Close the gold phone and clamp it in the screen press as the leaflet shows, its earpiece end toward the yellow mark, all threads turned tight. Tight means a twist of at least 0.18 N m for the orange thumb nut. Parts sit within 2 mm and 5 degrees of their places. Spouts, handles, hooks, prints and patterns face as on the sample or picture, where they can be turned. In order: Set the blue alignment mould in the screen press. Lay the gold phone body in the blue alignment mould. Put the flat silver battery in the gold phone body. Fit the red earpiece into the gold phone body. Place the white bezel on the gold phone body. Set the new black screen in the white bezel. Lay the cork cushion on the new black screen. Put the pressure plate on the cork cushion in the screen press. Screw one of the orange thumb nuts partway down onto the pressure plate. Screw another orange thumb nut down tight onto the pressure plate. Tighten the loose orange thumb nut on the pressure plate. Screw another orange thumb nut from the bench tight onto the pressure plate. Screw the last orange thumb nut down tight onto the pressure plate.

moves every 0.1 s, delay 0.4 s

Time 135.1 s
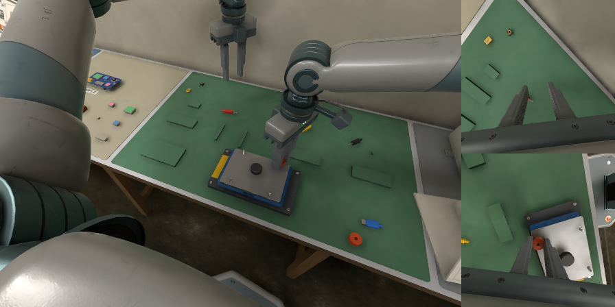C552 R534618331500600500411500455024e608530296 L502606412500600500586500551043e433527364

R500499499500576500500e496488499
R500499499500576500500
R500499499500576500500e493485499
R500499499500576500500
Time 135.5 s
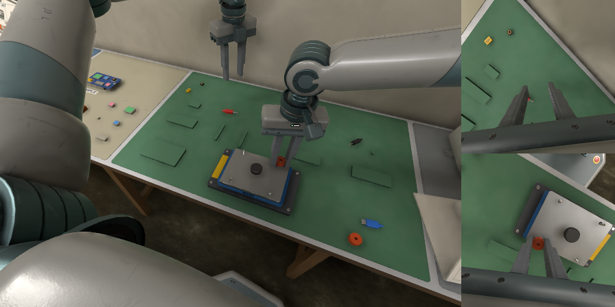C552 R534618331500600500403500525024e607526296 L502606412500600500586500551043e433527364

R500499499500575500500e492484499
R500499499500575500500
R500499499500575500500e490483499
R500499499500576500500
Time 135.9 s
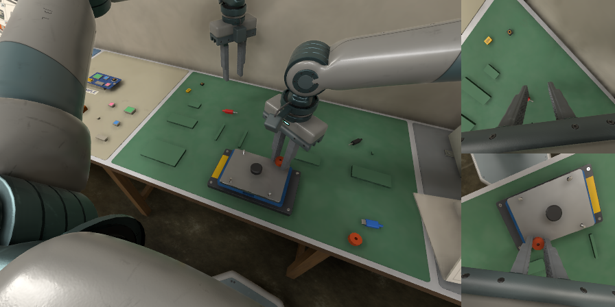C552 R534618331500600500464500593024e605521295 L502606412500600500586500551043e433527364

R500499499500576500500e489482498
R500499499500576500500
R500499499500576500500e486480498
R500499499500576500500
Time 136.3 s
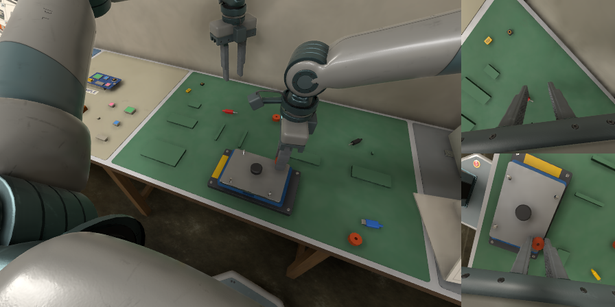C552 R534618331500600500545500589024e602516295 L502606412500600500586500551043e433527364

R500499499500576500500e483479498
R500499499500575500500
R500499499500575501500e479477497
R500499499500576501500
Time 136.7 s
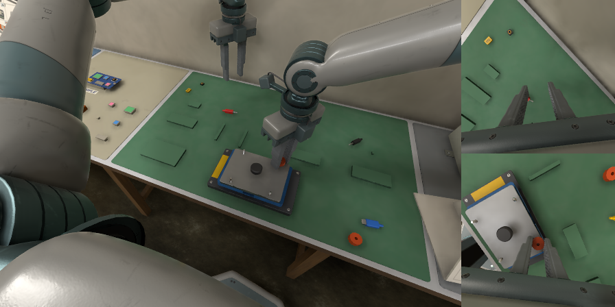C552 R534618331500600500597500526024e598509294 L502606412500600500586500551043e433527364

R500499499500576501500
R500499499500576501500e473477496
R500499499500575500500
R500499499500575500500
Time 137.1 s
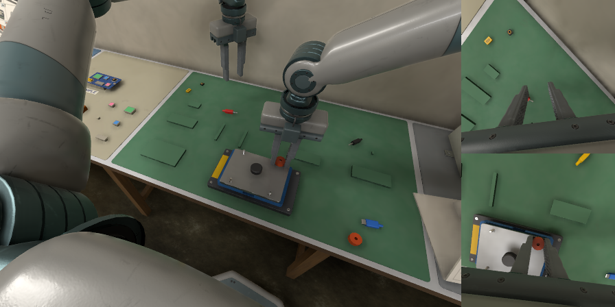C552 R534618331500600500584500446024e592501293 L502606412500600500586500551043e433527364

R500499499500572500500e466479495
R500499499500553500500
hold
hold
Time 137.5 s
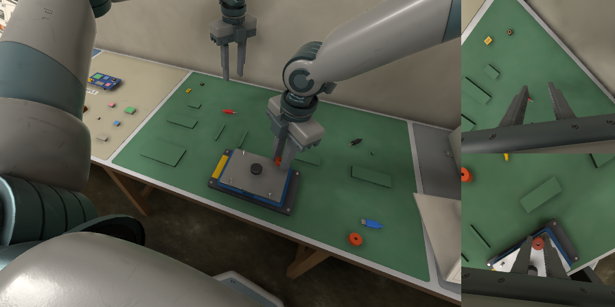C552 R534618331500600500516500401024e583493291 L502606412500600500586500551043e433527364

hold
hold
hold
R500499499500500500510
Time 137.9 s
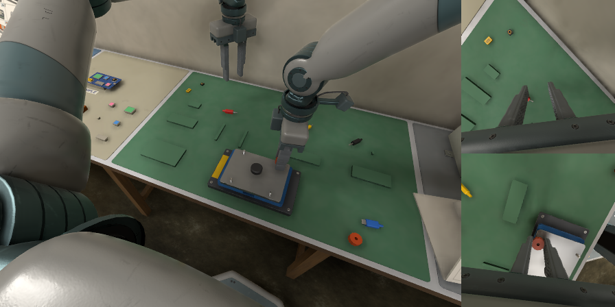C552 R534618331500600500481500402024e576489289 L502606412500600500586500551043e433527364

R500499499500500500509
hold
hold
R501499498500487500500
R501499498501465500500
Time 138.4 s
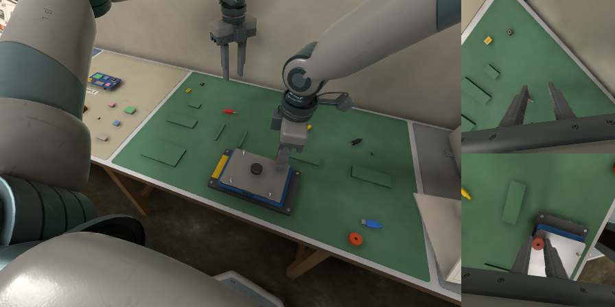C552 R534618331500600500480500402033e576489289 L502606412500600500586500551043e433527364

R500500498501444500500
R500500499501432500500e532526508
R501499499500427500500
R501499499500426499500
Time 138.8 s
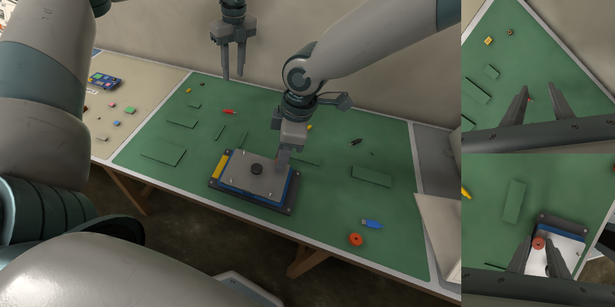C552 R534618331500600500493500400033e578490290 L503606412500600500586500551043e433527364

R501499499500425499500e528529507
R500499499501425500500
R500499499500425500500e522527505
R500499499500425500500
